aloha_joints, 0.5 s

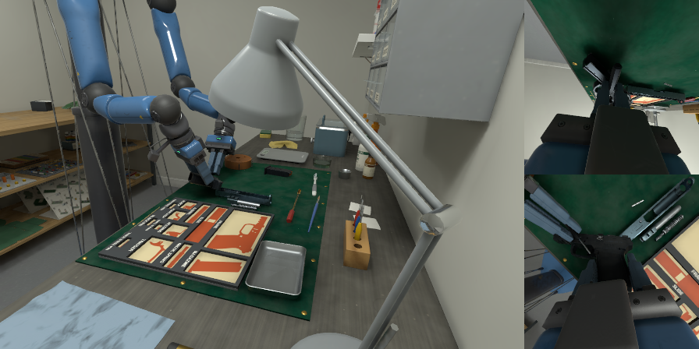R joints 20 2 95 26 -90 -74, 485 -259 70, 26 36 -89, 83 -56 1, 55. L joints -30 17 67 37 -66 109, 473 -154 51, 1 -64 -77, 100 -2 3, 13. Torso joints 846. Base. Camera 851 -990 374, -23 91 -34, 96 26 5
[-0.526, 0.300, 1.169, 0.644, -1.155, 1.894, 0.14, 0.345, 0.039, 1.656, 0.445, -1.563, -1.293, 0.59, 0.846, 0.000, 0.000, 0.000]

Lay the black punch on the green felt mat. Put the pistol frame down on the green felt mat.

[-0.532, 0.338, 1.062, 0.658, -1.103, 1.903, 0.32, 0.350, 0.062, 1.627, 0.454, -1.576, -1.285, 0.48, 0.844, 0.000, 0.000, 0.000]
